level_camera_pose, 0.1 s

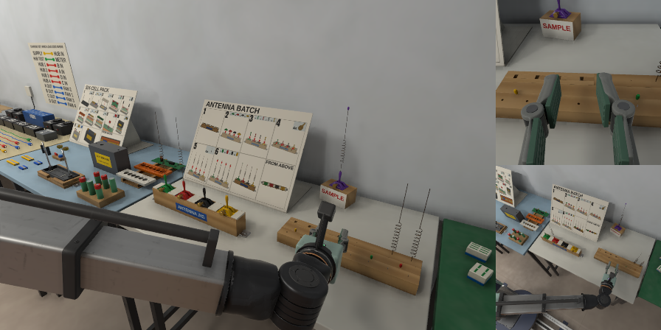R 165 376 485, 46 21 86, 88 0 -47, 34. Base. Camera 476, -1 41 91, 100 2 0
R541594371546521586588500453034 B500500500

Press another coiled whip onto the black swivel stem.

R561598366552521583585500447034
